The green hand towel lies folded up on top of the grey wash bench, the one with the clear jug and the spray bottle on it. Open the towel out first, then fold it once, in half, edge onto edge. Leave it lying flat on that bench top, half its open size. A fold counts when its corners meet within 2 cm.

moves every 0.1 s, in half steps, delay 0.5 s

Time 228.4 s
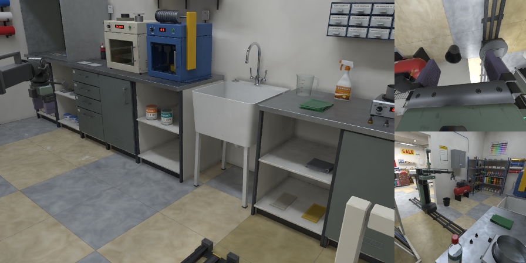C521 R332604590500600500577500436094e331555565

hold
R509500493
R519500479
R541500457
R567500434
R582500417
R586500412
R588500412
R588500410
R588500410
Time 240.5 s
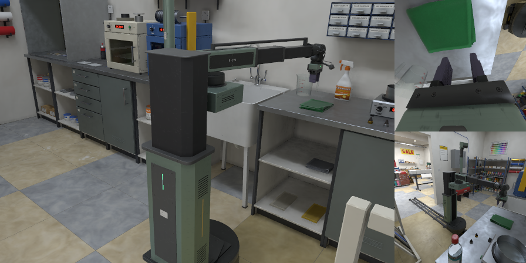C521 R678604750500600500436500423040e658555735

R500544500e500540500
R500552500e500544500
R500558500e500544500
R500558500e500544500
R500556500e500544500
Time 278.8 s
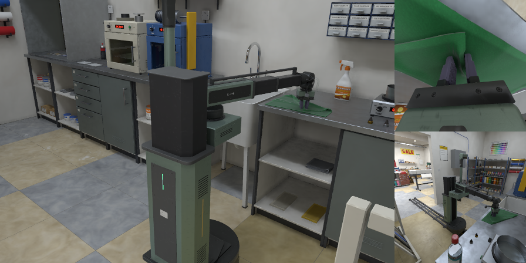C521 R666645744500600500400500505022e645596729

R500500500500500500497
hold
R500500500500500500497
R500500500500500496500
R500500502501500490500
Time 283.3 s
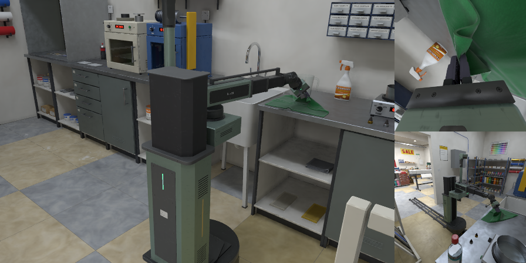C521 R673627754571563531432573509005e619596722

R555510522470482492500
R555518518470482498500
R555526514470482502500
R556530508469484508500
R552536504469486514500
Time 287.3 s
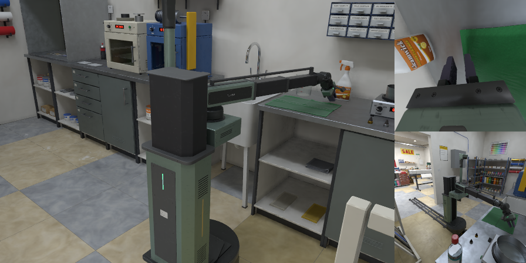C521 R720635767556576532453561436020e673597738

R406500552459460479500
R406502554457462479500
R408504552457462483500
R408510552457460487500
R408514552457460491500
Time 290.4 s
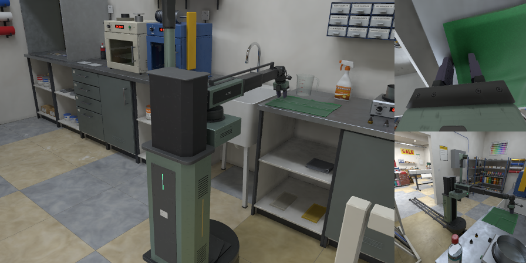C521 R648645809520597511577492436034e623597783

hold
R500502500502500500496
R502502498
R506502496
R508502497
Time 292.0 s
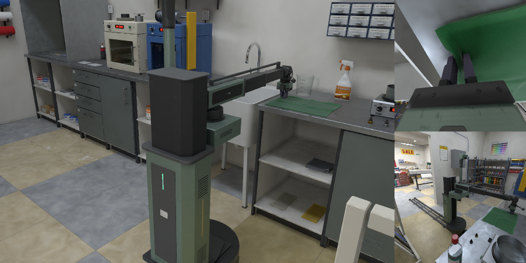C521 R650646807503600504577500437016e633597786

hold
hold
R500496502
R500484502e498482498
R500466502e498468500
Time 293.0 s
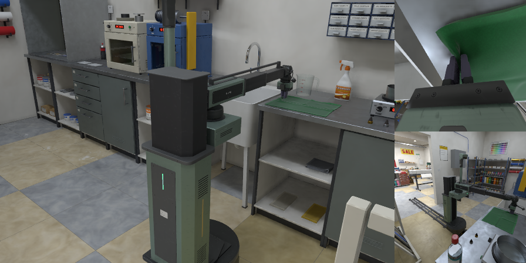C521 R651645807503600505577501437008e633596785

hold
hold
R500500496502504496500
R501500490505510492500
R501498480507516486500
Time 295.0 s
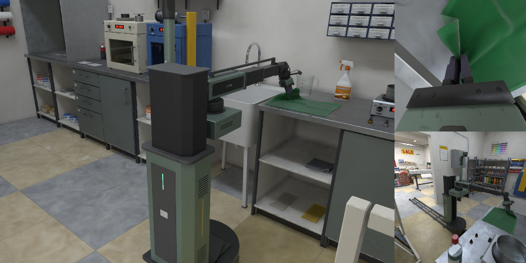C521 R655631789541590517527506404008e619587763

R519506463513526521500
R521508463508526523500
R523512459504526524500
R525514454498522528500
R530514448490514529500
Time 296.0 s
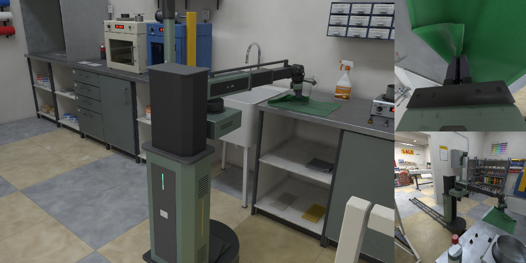C521 R666634769521596521470527409005e635587743

R548500473492464493500
R548498479497466488500
R543496485499468482500
R539494489500470478500
R537492493498470476500
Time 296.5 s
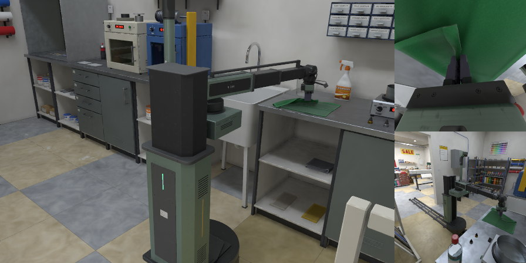C521 R676636757506600506483507402005e652587740

R536490496494472476500
R534490498492474475500
R534488502490474475500
R532488504488472477500
R532488506485472479500
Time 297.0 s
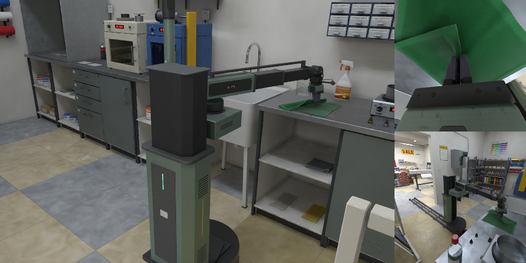C521 R688635752519598507515504401005e659587735

R533490510485472481500
R533490512485470485500
R537492513487468489500
R539496515490468493500
R539502515498468502500
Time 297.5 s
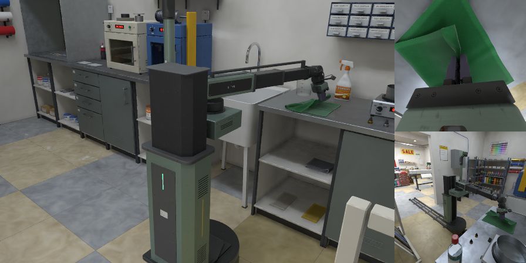C521 R698632752538592505540489409005e659587735

R533506512505472508500
R524506508507480511500
R514504505505486508500
hold
R502500500
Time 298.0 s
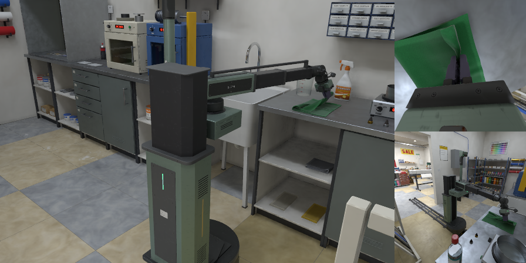C521 R708630756546588508563474426005e664587738

R500500502502500500500
hold
R500500500
hold
R500510500e500510500
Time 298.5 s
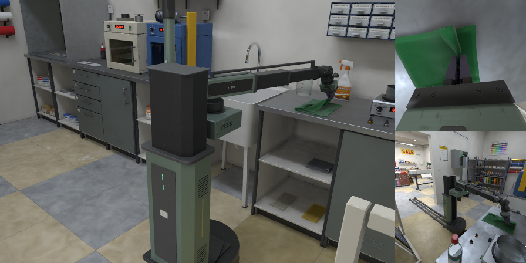C521 R713632758538591518574481435005e673587736

R500526500e500526500
R500540500e500538502
R500540500e500540500
R500528500e500528502
hold
hold
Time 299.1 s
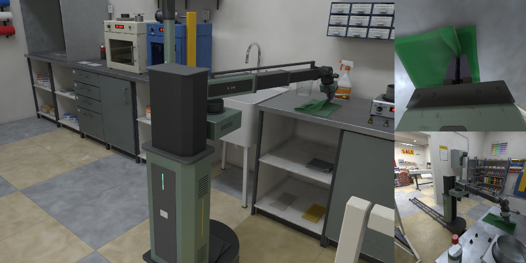C521 R713633758538591518574482435005e673588736

R502500498
R506502496498500502500
R512502495498500504500
R515502493
R513502493500500502500
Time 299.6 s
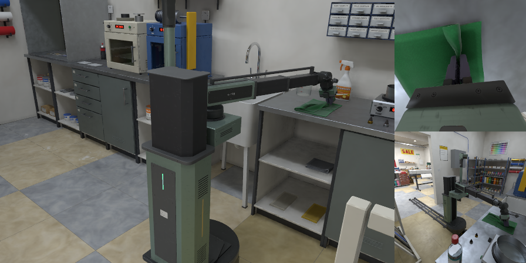C521 R713640758538590518574482435005e673596736

R508502497498500502500
R504500498
hold
hold
hold
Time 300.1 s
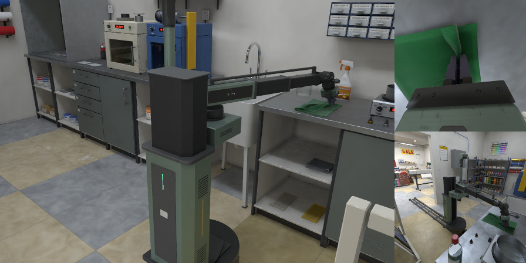C521 R715640756537591517574483435005e676596735

R500500500500500500515
hold
hold
hold
hold
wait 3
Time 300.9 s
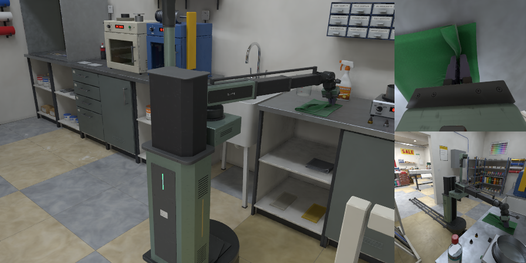C521 R716641756536592516574482435005e677596735

R504500498
R516494495504500494500
R527486490509500483500
R531468488516500465500
R521452487523500455500
R482450477536494466500
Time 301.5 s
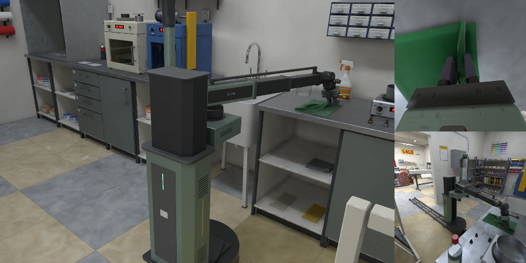C521 R716641756536592516574482435020e677596735

R440458464547488487500
R413476450549482513500
R400492445544476535500
R394502443535474549500
R392510444522476556500
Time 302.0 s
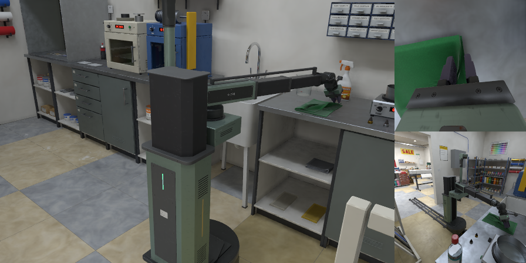C521 R722634754555579526569474432020e673596728

R397522447502478558500
R405528451486480555500
R428522463481484541500
R455516477484490525500
R479510491489496513500
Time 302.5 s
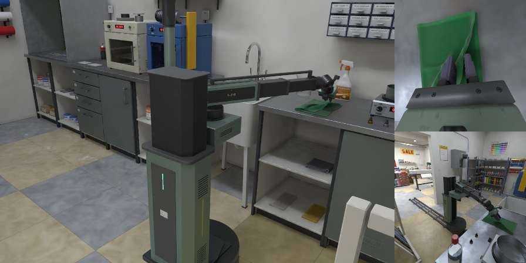C521 R699629741536569563579513441020e659596700

R492504497
hold
hold
R502502502498500502514
R504506504494504502500
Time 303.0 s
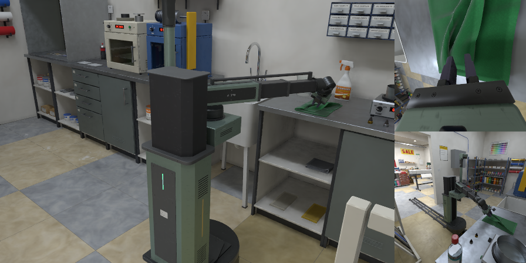C521 R678635729497580560576541449020e656596691

R506516504484506503500
R508522505476508502500
R510524503472508500500
R506522502470504500500
R502520502470502500500
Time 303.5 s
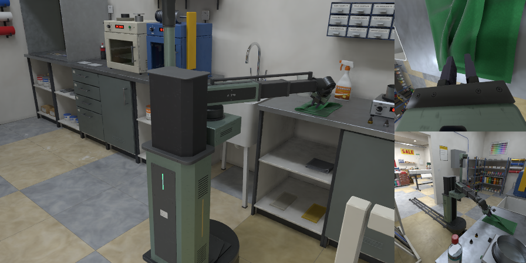C521 R678635729495581558574542448020e657596692

R502518500468502498500
R500516500468500496500
R500512500468500498500
R500508500470500498500
R500506500472500498500
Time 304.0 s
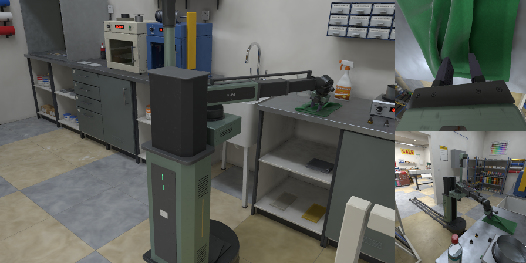C521 R679640730496592540571530436034e658596701

R498502500480500499500
R500500502488500499500
R500500500494500500500
hold
hold
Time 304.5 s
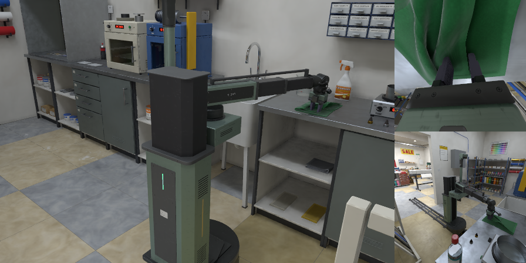C521 R680644730499600509571507430034e658596713

R498500504500500500496
R496500506
R494500506
R494500506
R496500506500500500496
R496500506
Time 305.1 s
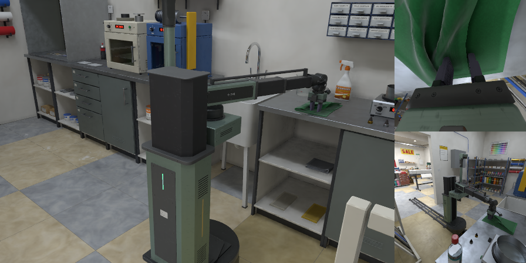C521 R679645730500600500571500429034e658596718

R494500506500500500496
R494500506
R498500504500500500496
hold
R500500500500500500496
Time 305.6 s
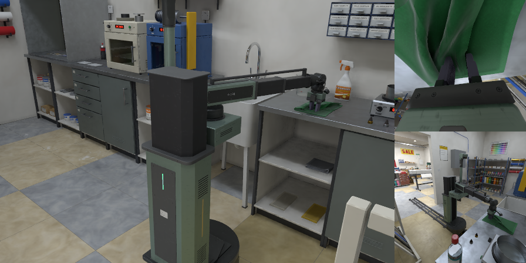C521 R678645731500600500571500429027e657596719

hold
R500500500500500500496
hold
R500500500500500500497
hold
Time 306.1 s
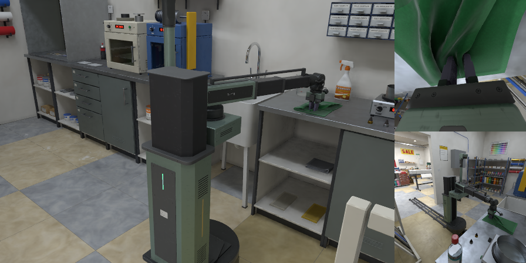C521 R677645733500600500571500429019e656596720

hold
R502500496502498502500
R505500492507498509497
R507498488513498515506
R509496485517498521506
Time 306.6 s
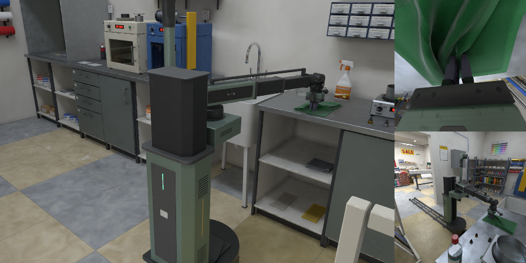C521 R677645733500600500571500429009e656596720

R511492481520498523500
R511488481522498526500
R511484481522498526506
R511482481522496526500
R511478483520496525500
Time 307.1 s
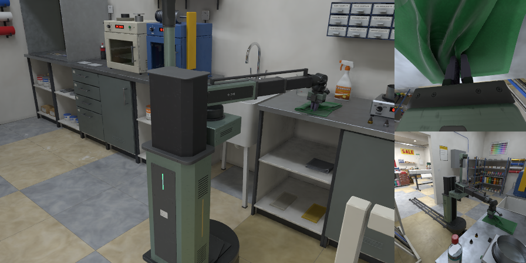C521 R678644732495600504571506430008e659596716

R511478483518498523500
R507482486515498517500
R505488492509500511500
R502494498504500504500
hold
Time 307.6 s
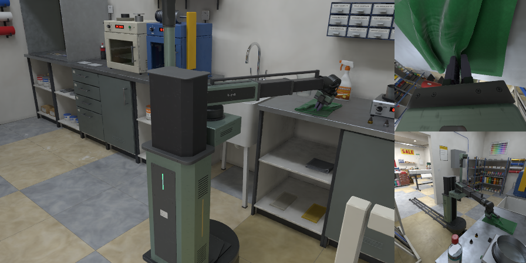C521 R681641726471592525568538437008e672596704

hold
R502502496498500498500
R507506490496498494500
R513512483493498487500
R518516477489498483500
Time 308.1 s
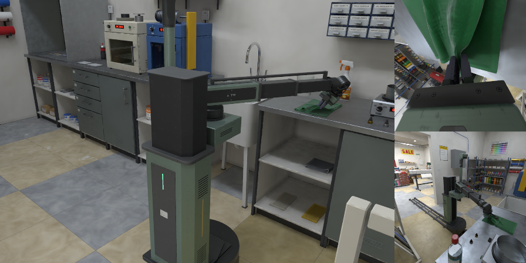C521 R683637723458584534562554443008e680596698

R518516473487496483500
R518516473487496483500
R515512481491498485500
R509506489495498492500
R504504494496498496500
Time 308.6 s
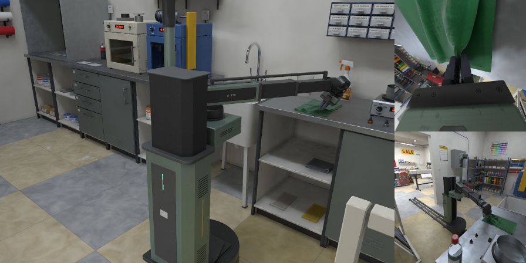C521 R685639720463588531566548442008e679596697

hold
hold
hold
R500500500500500500522
hold
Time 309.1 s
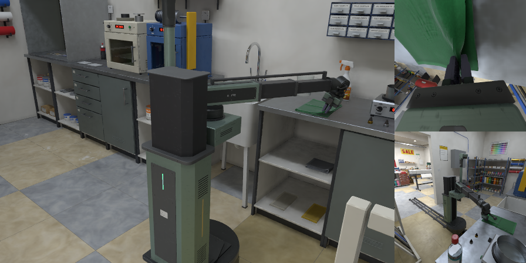C521 R688642715473594522573535441008e678596696

hold
hold
hold
hold
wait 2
R500498498506500502500
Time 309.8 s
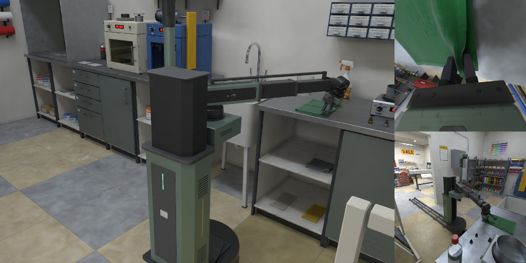C521 R688642715474594522573534441026e678596696

R504492496514502505500
R506484496528504504500
R504474496544506499500
R504466494553510488500
R502462496552514476500
R500464498547516463500
R496466496535520452500
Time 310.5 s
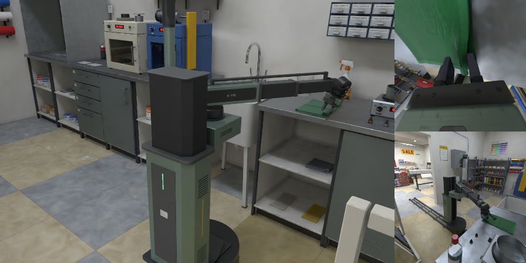C521 R689640715472592529571540443030e679596694

R492470493522522445500
R489476491508524440500
R487486489492526441500
R483494487480526446500
R481498483467526452500
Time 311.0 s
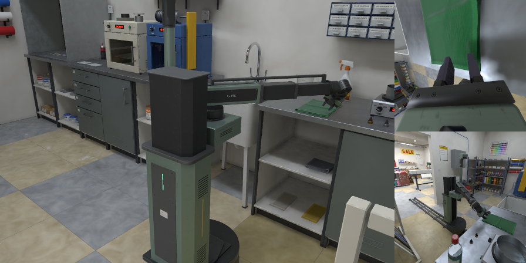C521 R690632714495573568576547455030e670596676

R475500478459528457500
R464498467456526463500
R447498454456524471500
R432498439467518482500
R421498428485508491500
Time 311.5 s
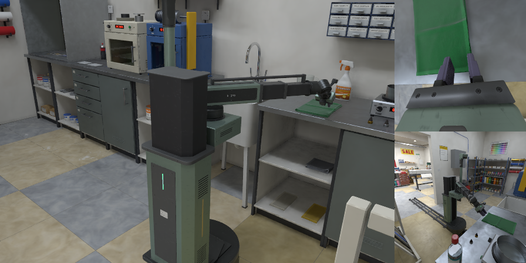C521 R686628710546565561578503438030e643596673

R428500433
R449500452498502500500
R472502474
hold
R498500500
